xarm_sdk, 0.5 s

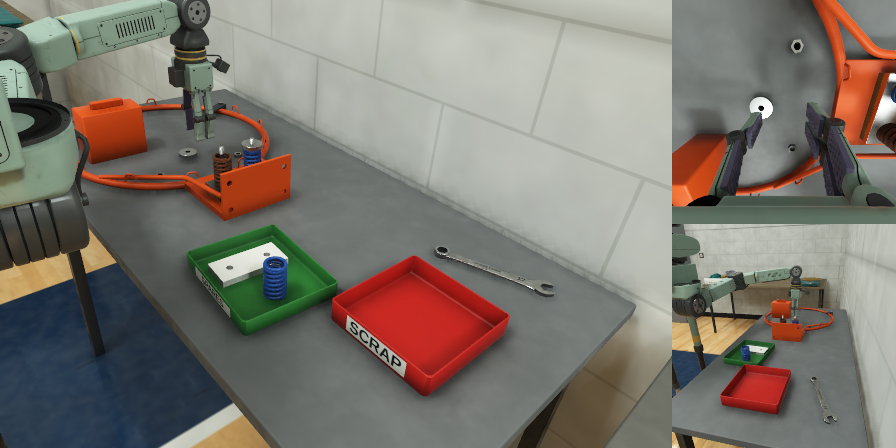R 654 419 88, 0 0 -100, 0 -100 0, 56. Base. Camera 150 -565 536, 59 60 -54, 74 -67 7
arm.set_servo_cartesian([654.0, 418.9, 88.4, 179.9, 0.0, -0.2])
arm.set_gripper_position(395)
base.move(0.0, 0.0, 0.0)

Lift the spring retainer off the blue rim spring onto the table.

arm.set_servo_cartesian([670.2, 309.8, 144.4, 179.8, 0.0, -0.2])
base.move(0.1, 0.0, 0.0)
